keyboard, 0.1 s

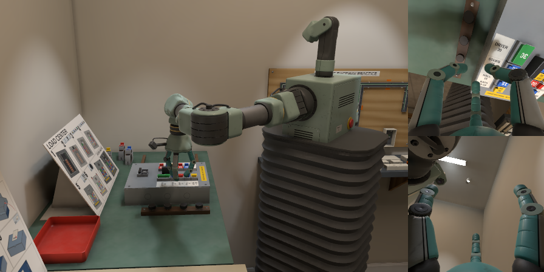R 432 259 1554, -9 -99 -12, -39 -8 92, 142, tips 0 -82 147, 71 41 147, -71 41 147. L -85 479 1138, -2 100 0, -78 -1 62, 37, tips 0 27 146, 23 -13 146, -23 -13 146. Base. Camera 604, 0 29 96, 100 -1 0

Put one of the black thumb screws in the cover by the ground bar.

L> d3 f19 s9 q4
